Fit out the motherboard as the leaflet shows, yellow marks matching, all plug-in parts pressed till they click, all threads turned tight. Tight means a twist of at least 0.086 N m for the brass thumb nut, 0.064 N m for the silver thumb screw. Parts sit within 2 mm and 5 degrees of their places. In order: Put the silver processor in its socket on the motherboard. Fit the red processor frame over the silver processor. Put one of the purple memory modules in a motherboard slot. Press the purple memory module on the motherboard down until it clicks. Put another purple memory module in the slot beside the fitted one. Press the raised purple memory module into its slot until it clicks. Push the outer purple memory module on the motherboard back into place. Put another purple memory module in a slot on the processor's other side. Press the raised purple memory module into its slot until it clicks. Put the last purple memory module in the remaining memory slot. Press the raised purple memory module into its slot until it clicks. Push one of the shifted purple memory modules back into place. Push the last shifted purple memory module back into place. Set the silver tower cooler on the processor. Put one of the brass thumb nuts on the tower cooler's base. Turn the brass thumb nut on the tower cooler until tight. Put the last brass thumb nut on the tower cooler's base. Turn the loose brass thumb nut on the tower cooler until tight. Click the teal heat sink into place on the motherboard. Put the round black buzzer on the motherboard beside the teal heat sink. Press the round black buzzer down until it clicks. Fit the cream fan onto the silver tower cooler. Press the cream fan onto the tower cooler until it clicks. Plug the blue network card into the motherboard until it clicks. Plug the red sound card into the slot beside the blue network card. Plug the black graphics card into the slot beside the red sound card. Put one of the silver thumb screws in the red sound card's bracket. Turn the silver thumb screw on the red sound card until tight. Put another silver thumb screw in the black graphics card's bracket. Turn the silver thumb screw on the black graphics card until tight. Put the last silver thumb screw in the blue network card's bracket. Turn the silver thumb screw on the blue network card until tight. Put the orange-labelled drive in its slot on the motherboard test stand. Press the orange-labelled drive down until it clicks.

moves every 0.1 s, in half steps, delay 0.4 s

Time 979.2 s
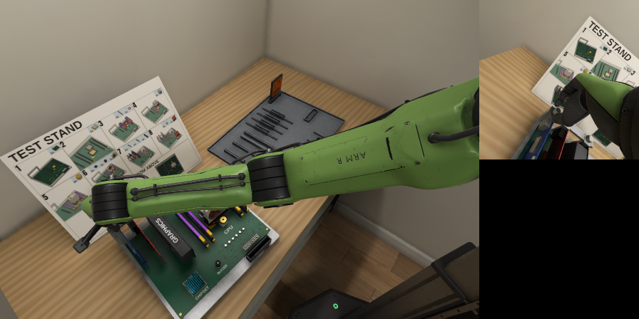C551 R419656325499600500420500560007t510531625i522562626m506545570r490541563e513604322

Rt511508499i495493498
hold
Rt511508498
Rt511510497i497492496
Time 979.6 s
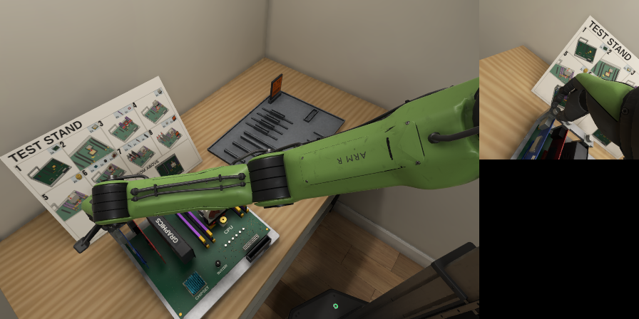C551 R419656325500600500420500560000t505538625i526553625m506545570r490541563e513604322

Rt511511496i497492496
Rt511512496i497491496
Rt510513496i497490496
hold
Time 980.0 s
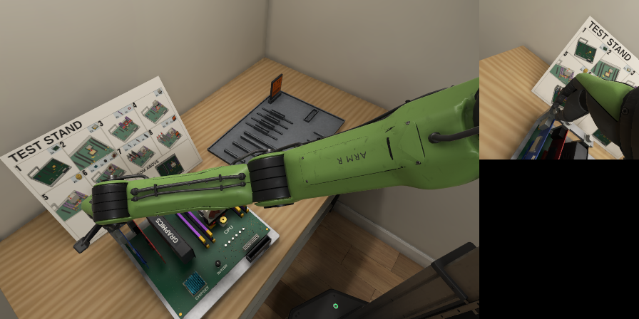C551 R419656325500600500420500560000t508536625i523554626m506545570r490541563e513604322

Rt508515495
Rt504501499i499502500
Rt504498499i499505500
Rt503497499i499505500
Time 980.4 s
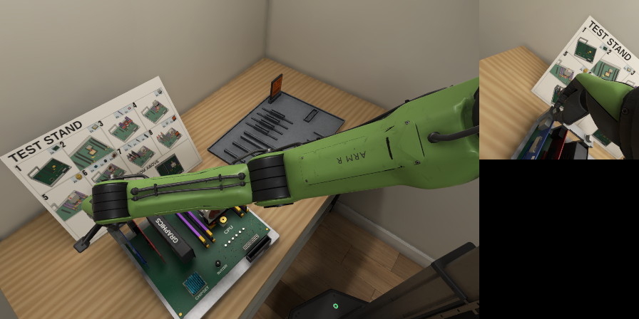C551 R419656326500600500420500560002t513534625i518557626m506545570r490541563e513604322

Rt499498500i501504500
Rt492500500i506501500
Rt487503500i510497500
Rt488506500i510494500
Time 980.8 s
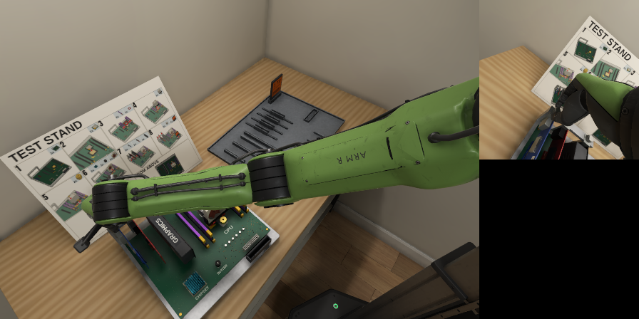C551 R419656325499600500420500560005t517532625i516560626m506545570r490541563e513604322

Rt495507500i505493500
Rt504509499i499491498
Rt509512498i494488496
Rt510512498i494489496
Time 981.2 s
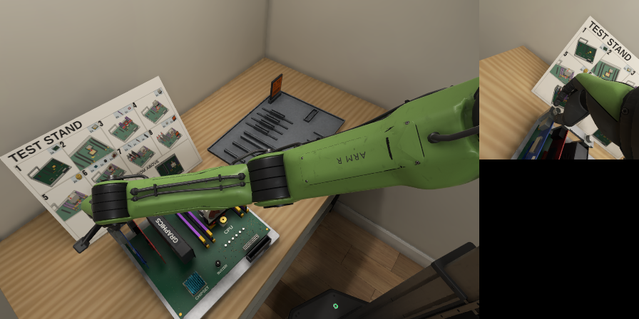C551 R419656325499600500420500560005t507532625i524560626m506545570r490541563e513604322

Rt511508499i496494498
hold
Rt512509498
Rt512510497i497493496
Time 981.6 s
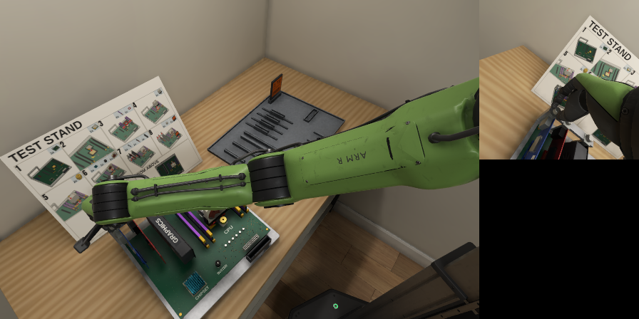C551 R419656325500600500420500560000t506538625i525552625m506545570r490541563e513604322

Rt511511496i496492496
Rt511512496i496491496
Rt510513495
Rt509514495i499489496
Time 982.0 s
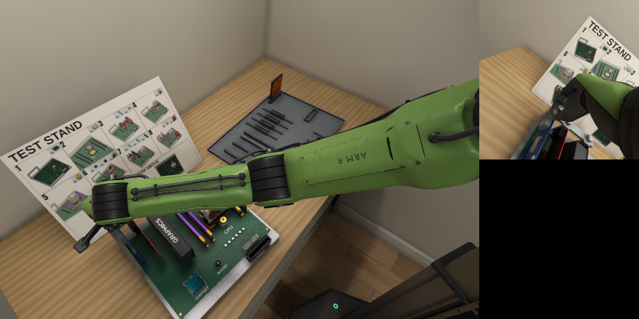C551 R419656325500600500420500560000t508536625i523554626m506545570r490541563e513604322

hold
Rt504499500i499503500
Rt503497500i499506500
Rt501497500
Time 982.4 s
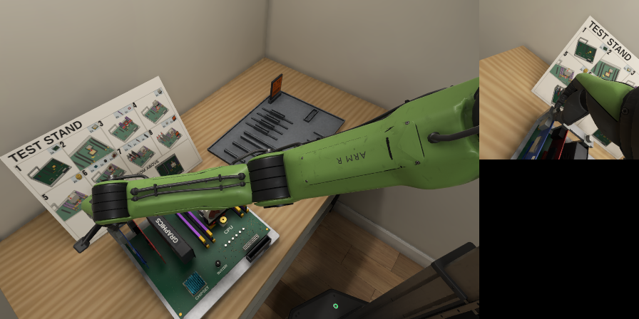C551 R419656326500600500420500560002t513534625i517557626m506545570r490541563e513604322

Rt495499500i504503500
Rt489502500i509499500
Rt487505500i511495500
Rt492507500i508494500
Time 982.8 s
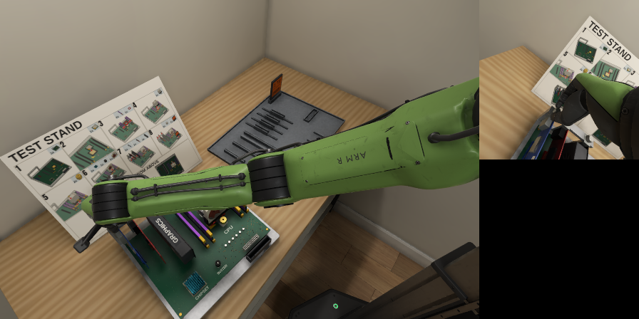C551 R419656325499600500420500560006t517532625i516561625m506545570r490541563e513604322

Rt500508499i502492499
Rt507511498i496489497
Rt511512497i494488496
Rt511508499i495493498
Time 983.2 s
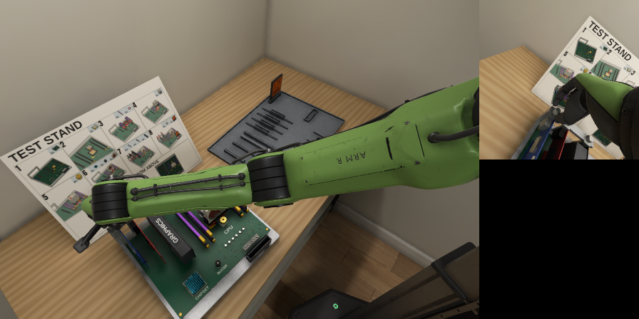C551 R419656325500600500420500560004t505534625i526559626m506545570r490541563e513604322

hold
Rt511508498
Rt511510497i497493496
Rt511511496i496492496
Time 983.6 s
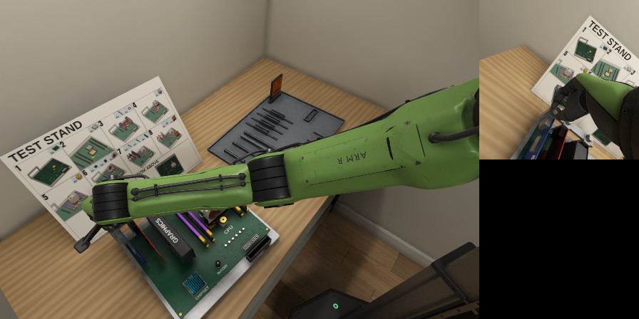C551 R419656325500600500420500560000t506539625i525552625m506545570r490541563e513604322

Rt511512496
Ri497490496
Rt509514495
Rt508515495
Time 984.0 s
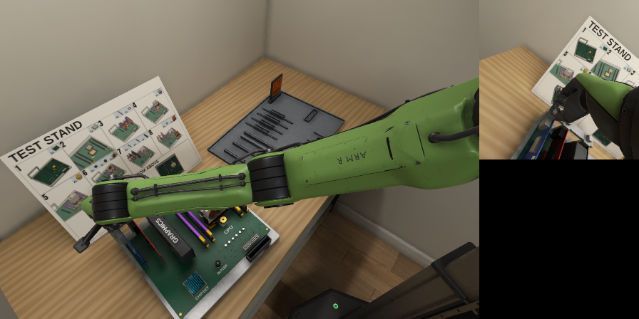C551 R419656325499600500420500560000t509536625i522555625m506545570r490541563e513604322

Rt504500499i499502500
Rt502497499i499505500
Ri499505500
Rt497498500i502504500
